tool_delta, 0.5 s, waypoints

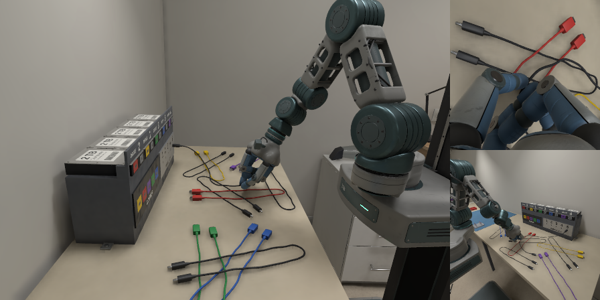R 73 384 798, -49 86 -11, -22 0 98, 0, tips 0 -7 156, -23 0 96, 0 11 156, 16 0 126. Base. Camera 434, 1 33 95, 100 -3 0

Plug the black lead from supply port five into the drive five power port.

R492486517502499497500t500516490i499500501m500479487r504500495 B500500500
